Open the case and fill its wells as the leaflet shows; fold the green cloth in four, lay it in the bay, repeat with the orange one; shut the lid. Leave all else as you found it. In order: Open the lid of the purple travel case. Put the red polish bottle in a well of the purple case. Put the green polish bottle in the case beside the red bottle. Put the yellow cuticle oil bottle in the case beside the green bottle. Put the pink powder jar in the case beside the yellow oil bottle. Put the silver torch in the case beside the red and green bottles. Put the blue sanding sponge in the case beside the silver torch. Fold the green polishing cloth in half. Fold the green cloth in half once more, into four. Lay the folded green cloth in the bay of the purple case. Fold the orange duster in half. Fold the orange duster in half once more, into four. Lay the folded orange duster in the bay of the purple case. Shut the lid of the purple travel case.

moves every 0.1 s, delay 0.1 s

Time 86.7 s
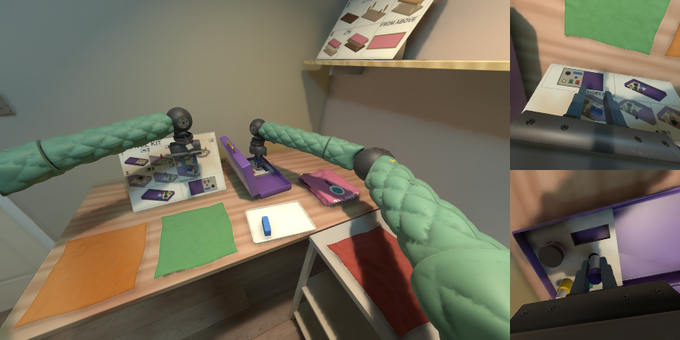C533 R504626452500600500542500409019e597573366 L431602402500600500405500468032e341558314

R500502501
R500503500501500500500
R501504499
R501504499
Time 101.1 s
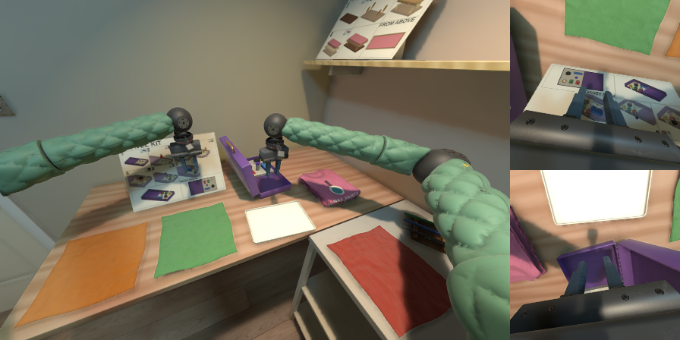C533 R518606401500600501408500462031e633566350 L431602402500600500405500468032e341558314

R477505447 L519501489
R474506449 L532506482
R473506449499501500500e481506511 L541512477
R472506450 L544518474e517509516
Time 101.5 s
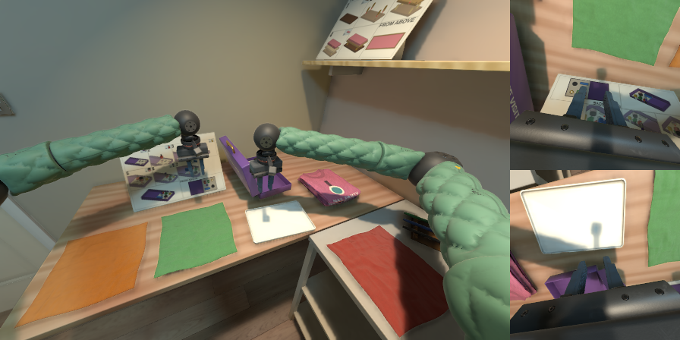C533 R509609379500600501407500462031e631569351 L439604398500600500405500468032e343559316

R471506451 L542523474
R468507452499501501500 L535524478
R466507454 L528524483
R465506455500502500500 L519518489
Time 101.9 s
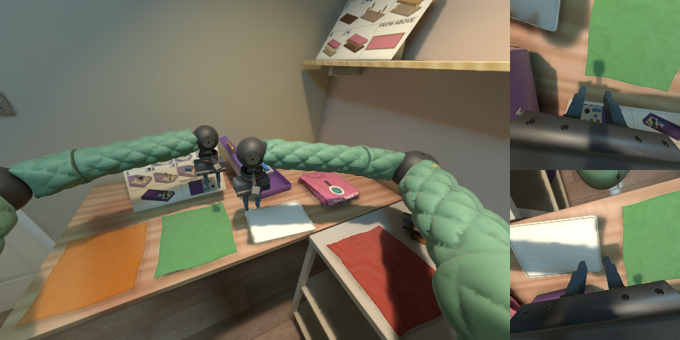C533 R494612356500600500407500464031e621571357 L458614387499600500405499468032e349563322

R466506457 L511513493
R472508462500502500500 L505505496
R479510467499502500500
R487510476499502501500
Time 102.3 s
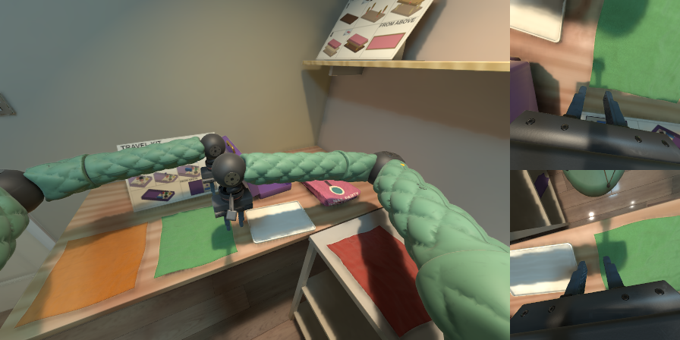C533 R482616339500600500406500467031e604575364 L462619385500600500405500468032e352567324

R493509484 L500499499
R498505493500501500500
hold
hold
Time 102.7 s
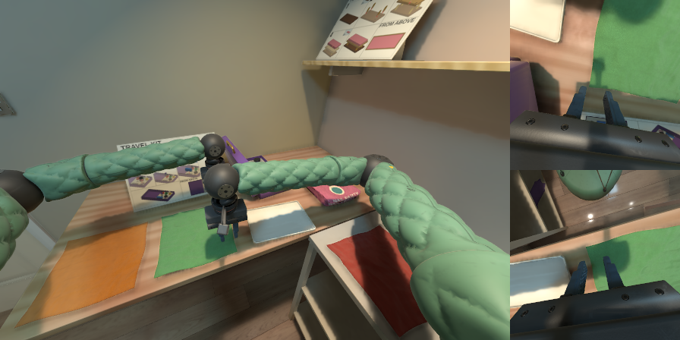C533 R478620334500600500405500469031e599579365 L462620385500600500405500468032e352567324

R501498499
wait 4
L502498499
hold
hold
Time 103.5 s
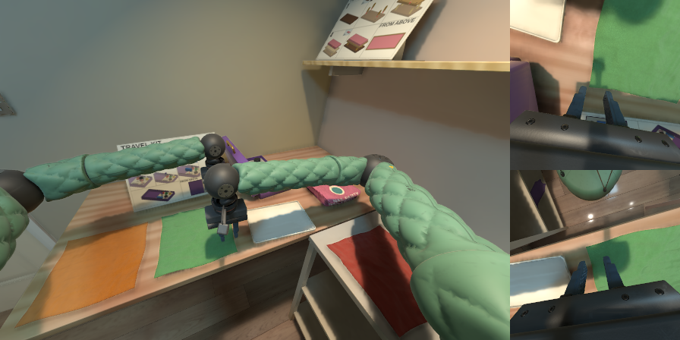C533 R479620334500600500405500469031e599578365 L462619385500600500405500468032e352567324

hold
R502507500 L501507499
R503516500500499500500e508508497 L501516499
R505524501 L500525500500499500500
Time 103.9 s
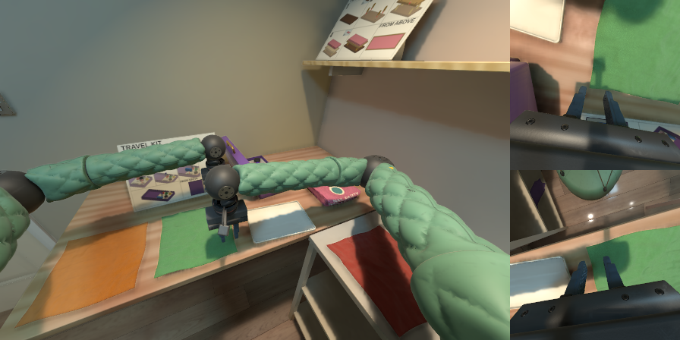C533 R479622334500600500405500468031e599579365 L463622385500600500405500468032e352568324

R505528502501499501500 L500528500
R504526500 L500525500e502514500
R502519499500499500500 L501519499e503510501
R501515499 L501515499e503509501
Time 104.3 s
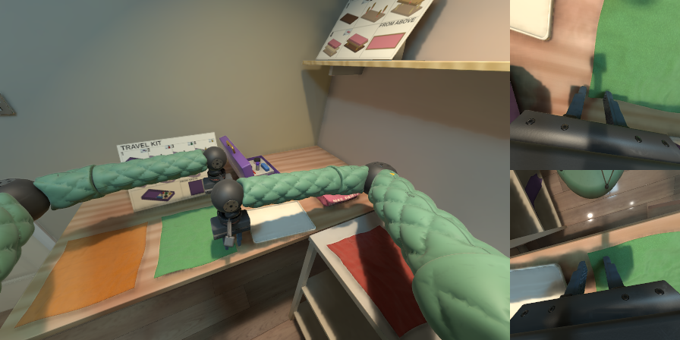C533 R481633335499600500406499467031e602585363 L462633385500600500405500467032e352573324

R500512499 L500512499
R500506500 L500506500
R500502499
hold
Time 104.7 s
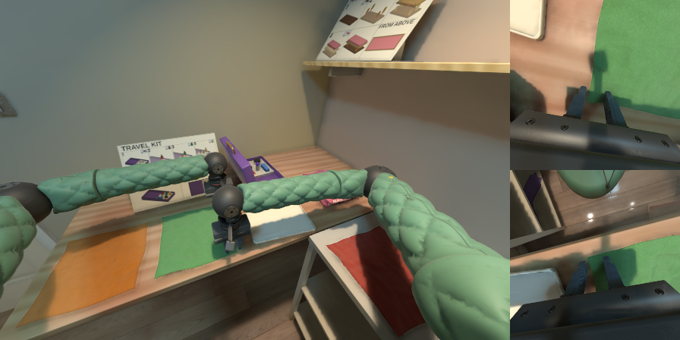C533 R481637335500600500406499467031e603588362 L462637385499600500405500467032e352576324

hold
R500502499500500500492 L500502499500500499490
R499501499501500500482 L499502499500500499480
R497501498 L497502498
R496501498500500499494 L497502497500500499493
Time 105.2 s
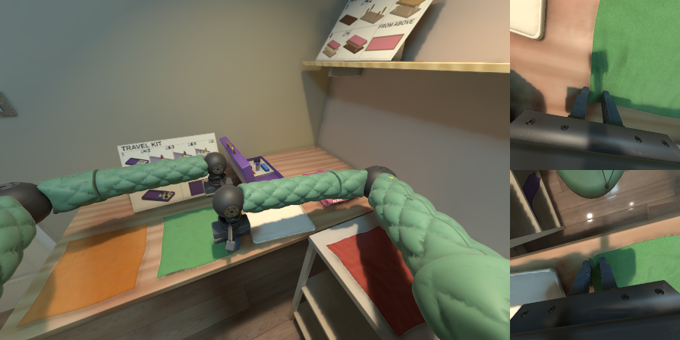C533 R480637335499600500406499467013e603588362 L462637385500600500406500467014e352576324

R496501498 L496502497
R496501497500500500495 L495502497
R495501497 L495502497
R495501497 L496502497
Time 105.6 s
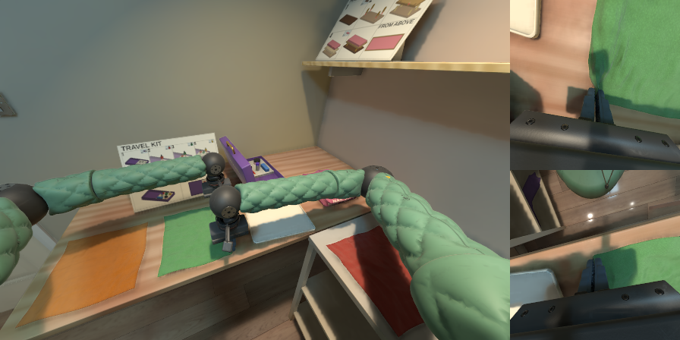C533 R479637334499600500406499467002e600588363 L460637385500600500405500467005e351576322

hold
hold
hold
R500493499 L500493498
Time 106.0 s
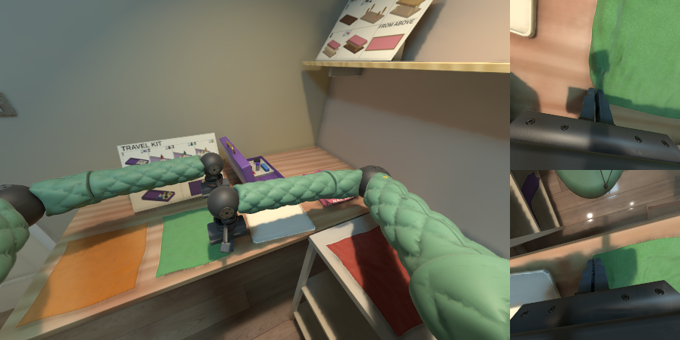C533 R477637334499600500406499466002e599588364 L459637384500600501405501467005e350576322

R498484498501500499500 L498484498500500499500
R493473496502500496500 L494473497502500496495
R487467494503500493500 L488468494503500493500
R477470490503500490500 L478469491503500490500e473494474
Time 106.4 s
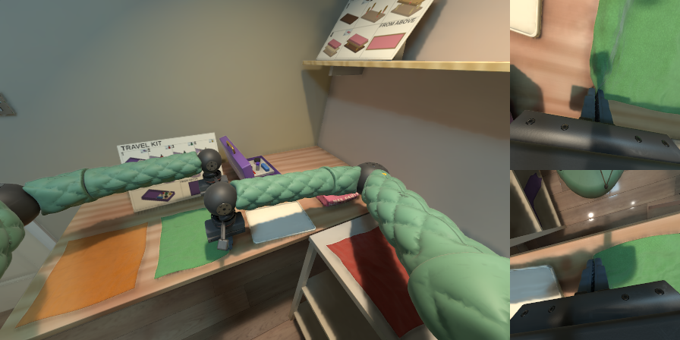C533 R476631333502600501406502466002e595584365 L458631383503600501405503467004e347574319

R469475488503500490500e440473516 L469474488503500490500e467496464
R463482486503500490500e435454514 L463481486504500490500e465500459
R461487485503500491500e433434510 L461487485504500491500
R461492484503500492500e434431503 L461493485503500492500
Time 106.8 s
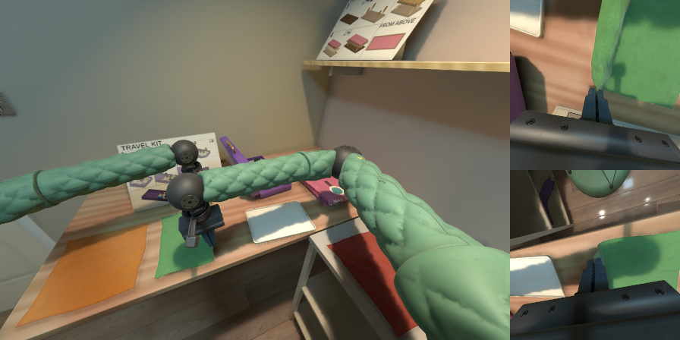C533 R466621330514599505407515467002e571570372 L448621380515599506407516468002e333571304

R460497485503500493500e433454497 L460497485502500492500
R460502485503500493500e436478494 L461502484503500492500
R461507485503500492500e435479490 L461507485503500492500
R463511486503500491500e434481486 L463512486503500491500
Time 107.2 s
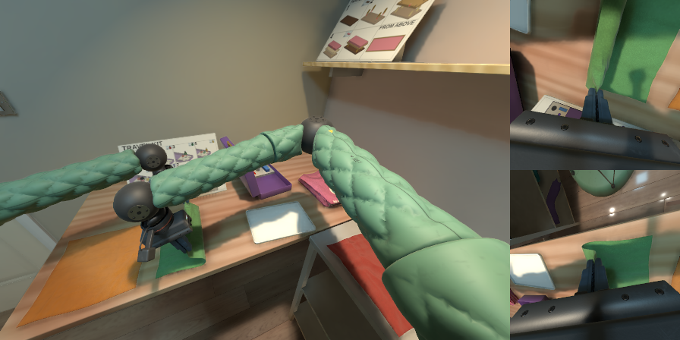C533 R450620324526596509410528468002e544549372 L432620374527596510409529469002e320573284

R466515487504500491500 L466515487503500490500
R475521489503500492500 L474521489503500491500
R482521492503499492500 L481520493503500492500
R489517496503500494500 L490516496503500494500
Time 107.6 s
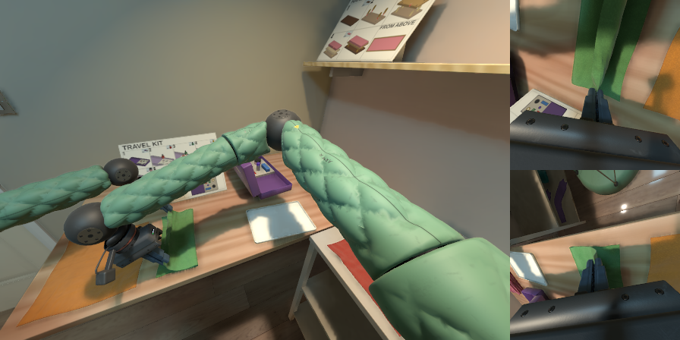C533 R433627318540590514415543470002e519544367 L415627369541590515415544471002e312575264

R494511497502500496500 L495511497502500496500
R498505498 L498505498501500498500
hold
hold
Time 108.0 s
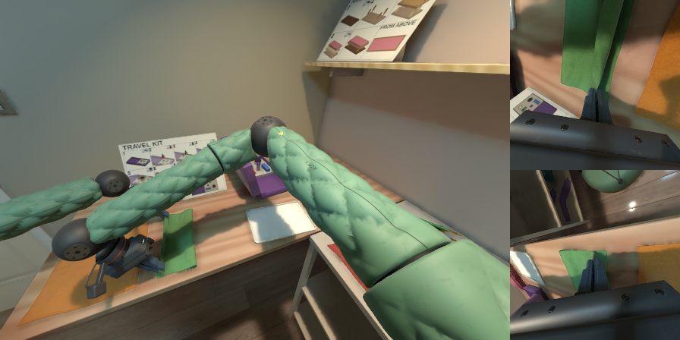C533 R430632317546587516418549471002e511547364 L412632367547587517418550472002e311577257

hold
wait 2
L502499499
hold
L502498500
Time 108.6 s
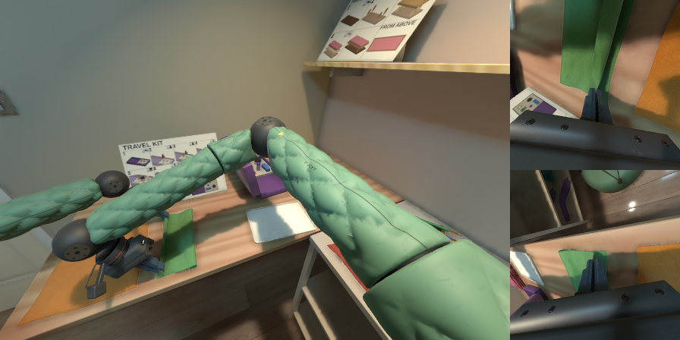C533 R430633317546587516418549471002e511547364 L412633367547586517418550472002e311577258

hold
hold
R501499499500500500528 L501499499500500500528
hold
hold
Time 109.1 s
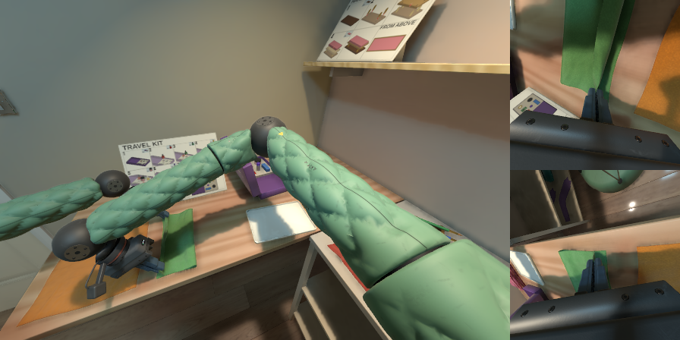C533 R430633317546587516418549471002e511547364 L412633367547586517418550472002e311577258

hold
hold
hold
L501497499
L496489497499496499500
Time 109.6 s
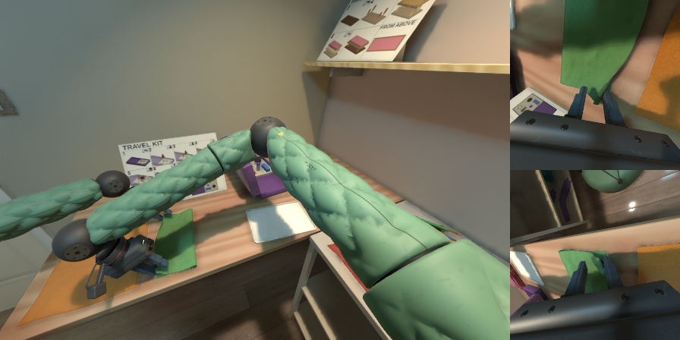C533 R430633317546587516418549470030e511547364 L412633367547586517418550472030e311577258

L490480494497491499503
R501498499 L483473490495486500500
L479471487494483500500
L477471484494482500500
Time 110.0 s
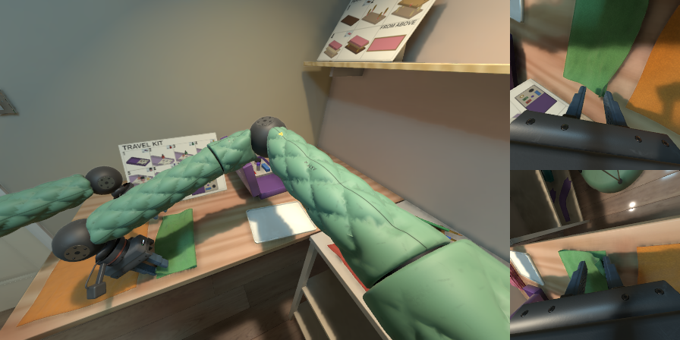C533 R430633317546587516418549470030e511547364 L408626365546587519423550460033e309574253

L476475481494482500500
L475477479493481500500
L476478479493482500500
L475479478493482501500
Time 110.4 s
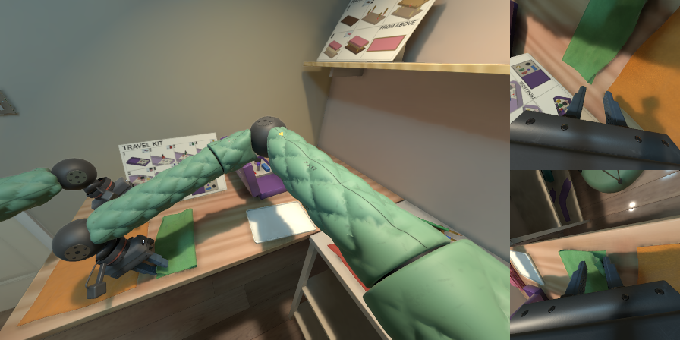C533 R430633317546587516418549471030e511547364 L397616358540589523437545436033e306568240

L474480476493481501500
L474481476493482502500
L473482474493482502500
L472483473493482503500
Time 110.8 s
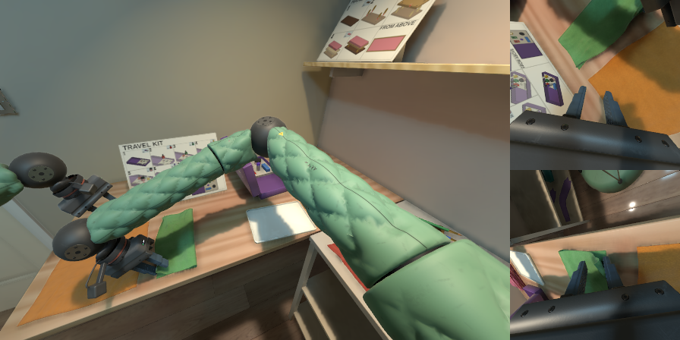C533 R430633317546587516418549471030e511547364 L386608349533592523457537418033e304563227

L471485472493482503500
L470486471492482503500
R500497499500499500500 L470488470492483503500
R497490499499495499500e490483494 L469490469492483504500
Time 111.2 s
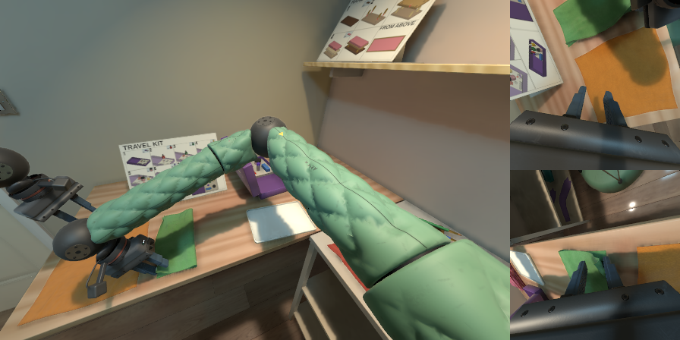C533 R430633317546587516418549471030e511547364 L373602337523595521479526406033e305559213

R493482500497490499510e487470491 L469493470492483504500
R489475505495485500500e491472492 L472497472492483505500
R489471512494482500500 L475501475491483506500
R492471525494482500500 L481503481491484506500
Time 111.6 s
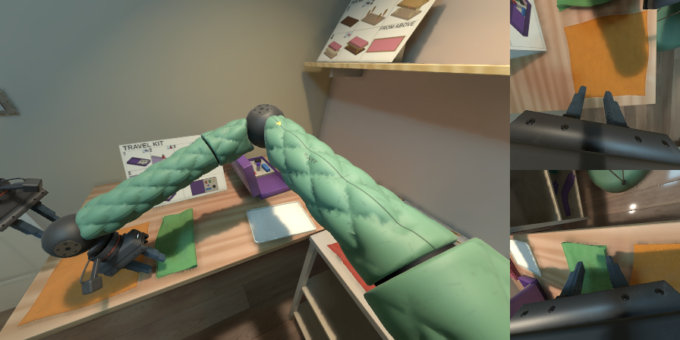C533 R427628318546587518422549461040e509537362 L361599326515598516500516401033e306556200

R495473536494482500500 L485504485491484506500
R497477540494482500500 L488505488492485505500
R498483537494482500500 L492504491493488504500
R499488533494482501500 L495501494496493503500
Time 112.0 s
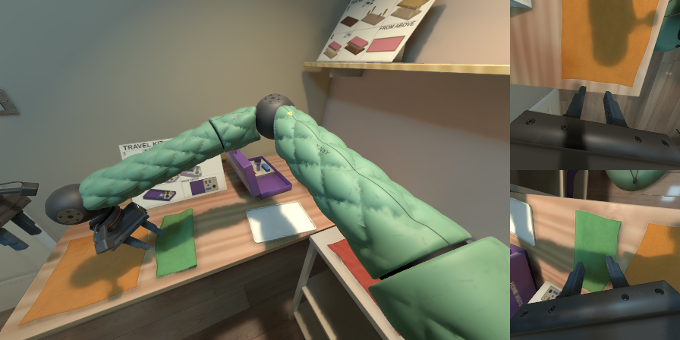C533 R424617330540589522436544437040e516532364 L353601319504600505523504403033e306555198

R500492529494482502500
R501496526494482502500e517504506
R502498525493482503500e517506506 L502499499
R502499524493482503500
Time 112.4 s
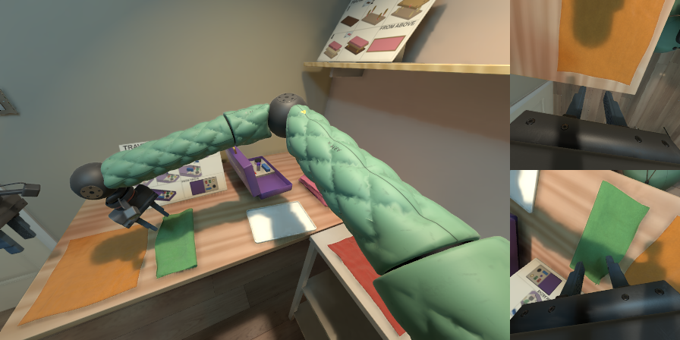C533 R423613345531592523457535417040e524533367 L350602317500600500532500405033e306555199

R502500524493482503500
R501501522493482503500
R501502521493483503500
R502503522493483503500
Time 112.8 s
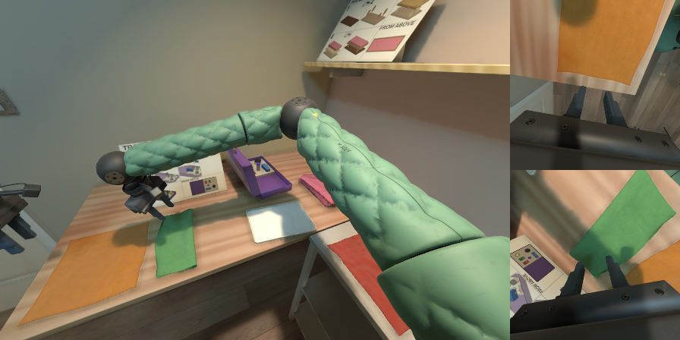C533 R423613355522596519480524405040e533536369 L350603317500600501531500405033e306555198

R502504522493482504500
R501505520493483505500e513516504
R501506519492483505500
R500506517492483506500
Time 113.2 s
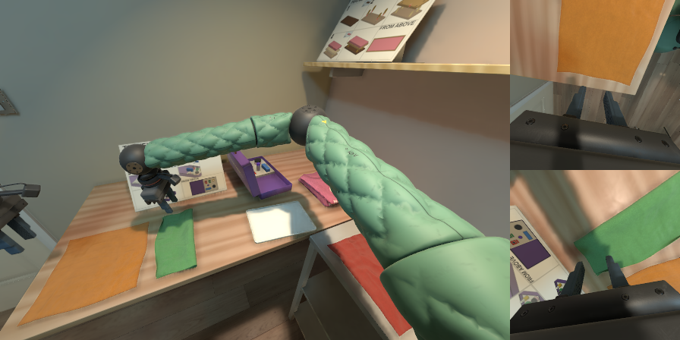C533 R423615365512598513504513401040e541542371 L350602317500600501531500405033e306555198

R500507515492484506500
R500507510493485505500
R500505507494488505500 L501498499
R500502503497493503500
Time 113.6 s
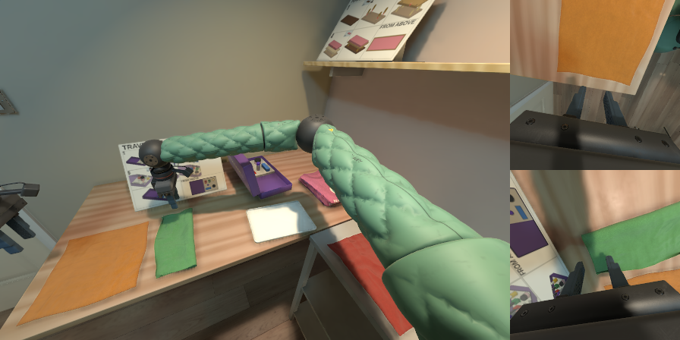C533 R423618371502600503527502404040e548549373 L350602317500600501531500405033e306555198

hold
hold
hold
R497505498500499500500
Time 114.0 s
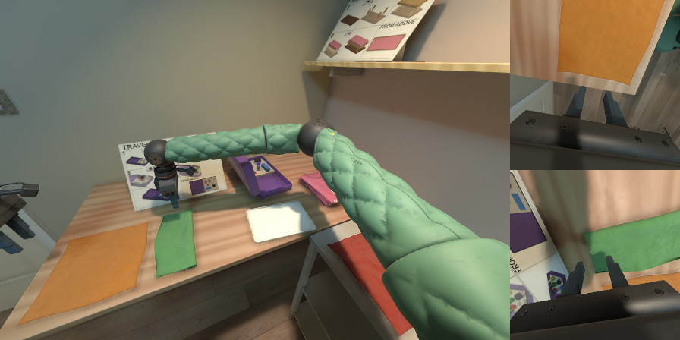C533 R423619372500600500533500406040e549552373 L350602316500600501531500405033e306555198

R494512496
R492517494500498500500e485511499
R493518495500498500500e485511499 Le498502505
R496518496e488513499
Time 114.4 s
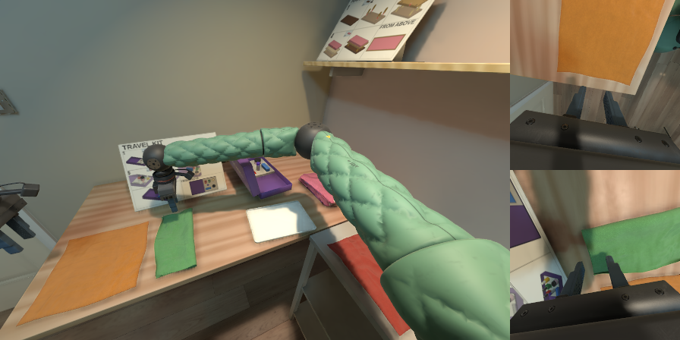C533 R420625371500600500535500406040e546555373 L350602317500600500531500405033e306555198

R499517498e492515500
R501516499e493512500
R501515499
R501513499
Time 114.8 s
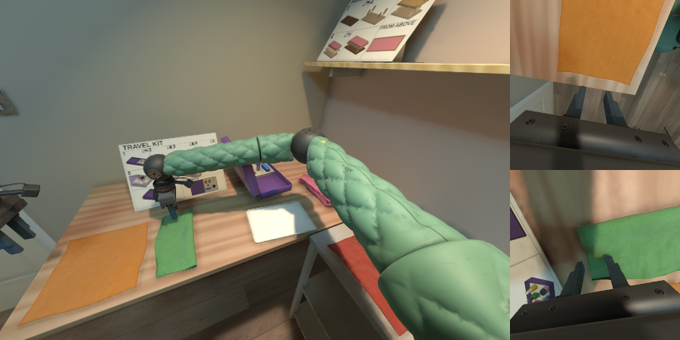C533 R419633370500600500536500407040e545558373 L350602317500600501531500405033e306556198

R500510499
R501506499
hold
hold
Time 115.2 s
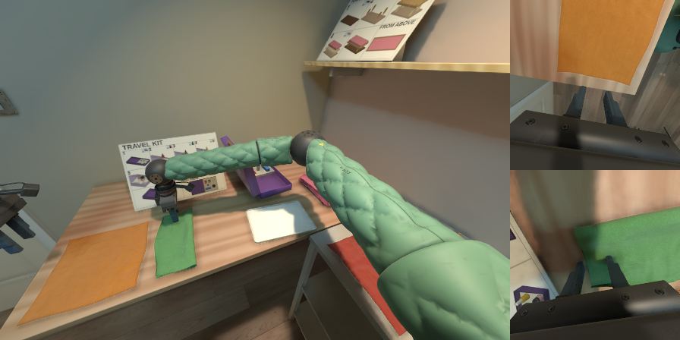C533 R419636370500600500536500407040e544561373 L350602317500600501531500405033e306556198

R501503498500500500488
R502503497500500500476
R502503495
R503503494501500500471
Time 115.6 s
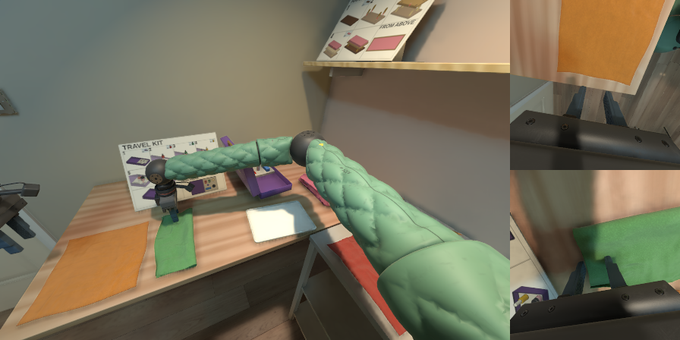C533 R419636370500600499536499407025e544561373 L350602317500600500531500405033e306556199

R503503494
R504503493
R504503493
R504503494
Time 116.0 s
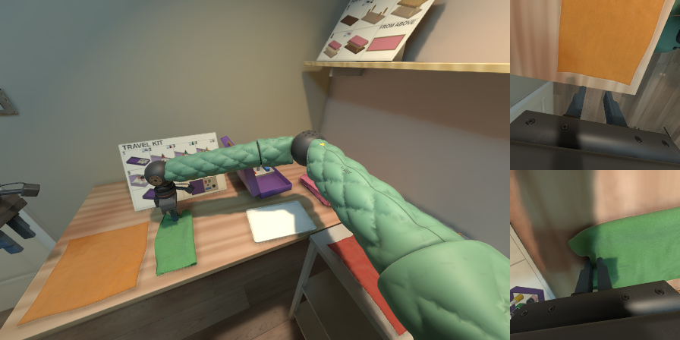C533 R420636368500600500536500407009e545561373 L350602317500600500531500405033e306556199

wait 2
R502503498
hold
R502502498
R502495498
R502486497501500500500
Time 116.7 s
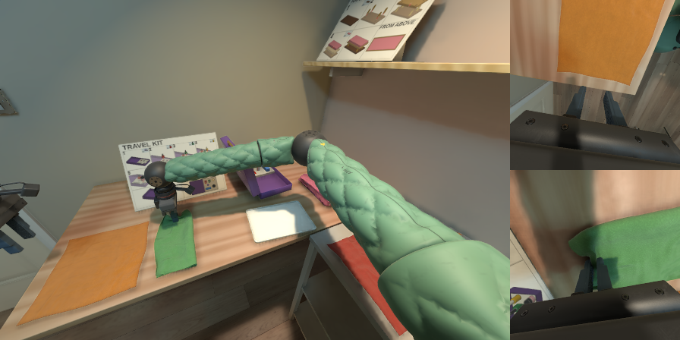C533 R420636367500600500536500407009e545561373 L350602317500600501531500405033e306556199

R503475494504500502500
R505468490508500504500e503479500
R509468481512500505500e507474500
R512474471513500505500e505475499
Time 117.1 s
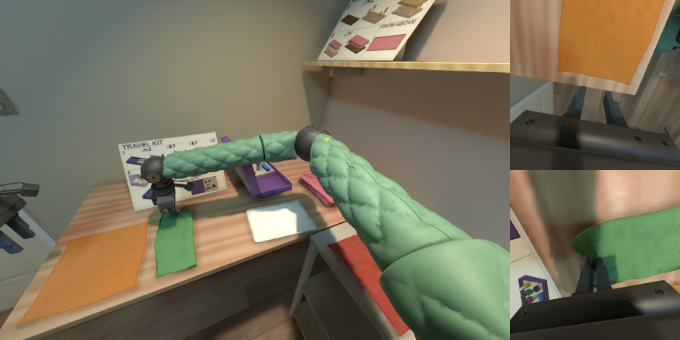C533 R421628364497600506536507407007e548555373 L350602316500600500531500405033e306556198

R514481465512500505500
R515486463512500505500
R516492461511500504500
R517496460511500504500
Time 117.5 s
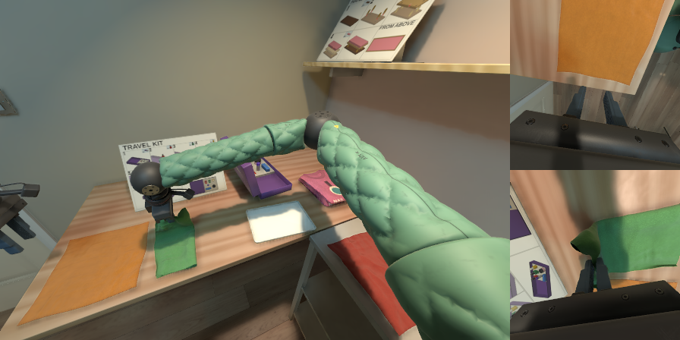C533 R426620351490596525534527410007e551545373 L350602317500600501531500405033e306556198

R516500460510500504500
R516504459511500504500e484494498
R516509462512500504500
R515514465512500504500
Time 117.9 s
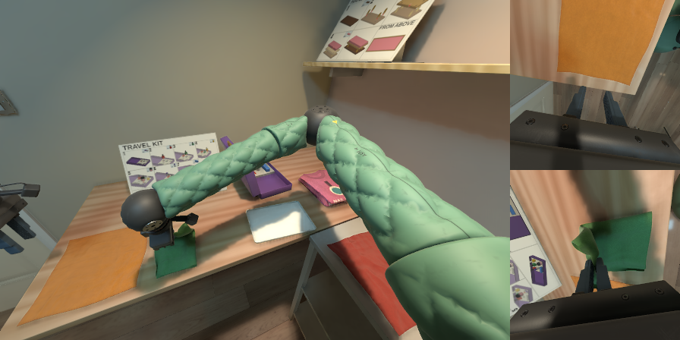C533 R433620334484590540532544416007e548541372 L350602317500600500531500405033e306556199

R512518472511500505500
R508519480511500505500
R506517486509500504500
R504511491506500502500
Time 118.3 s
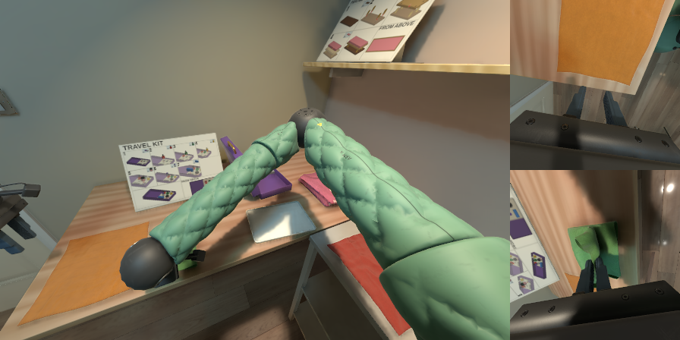C533 R438628322478580556528560425006e538544372 L350603317500600500531500405033e306556199

R503505496
R501501498501500500500
hold
hold
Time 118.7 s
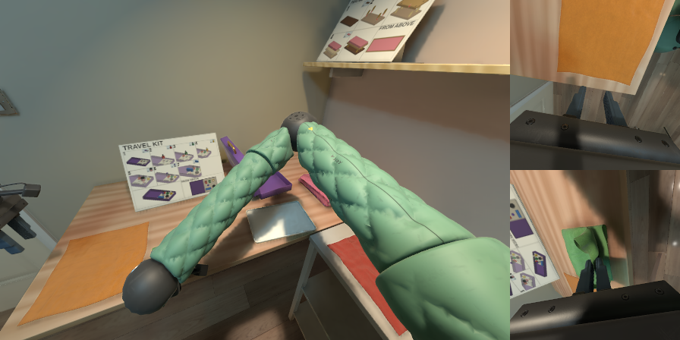C533 R439631320477577560527564428006e534546371 L350603317500600501531500405033e306556199

R501498499500500500524
hold
hold
hold
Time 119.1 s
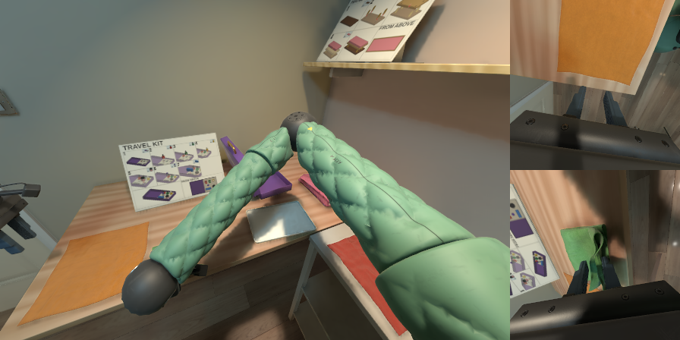C533 R438631320477577560527564429030e534546371 L350603317500600501531500405033e306556199

R502498499
R503491495
R505483491499500500514
R504473493494501498500
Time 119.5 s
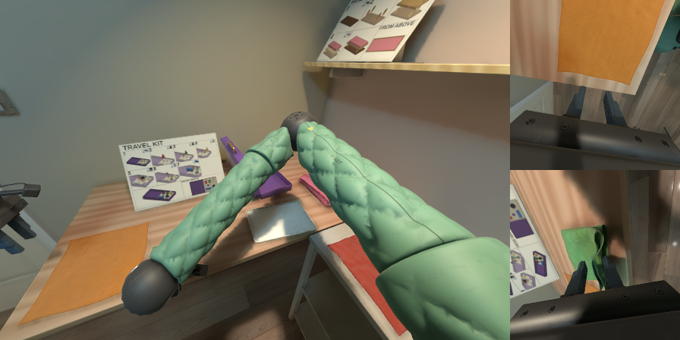C533 R439630320477577560527564428030e534545371 L350603317500600500531500405033e306556199

R502467500488501495500e522485502
R498468510484500494500e529486502
R495475519483501494500e530494503
R491484526483501494500e526506504
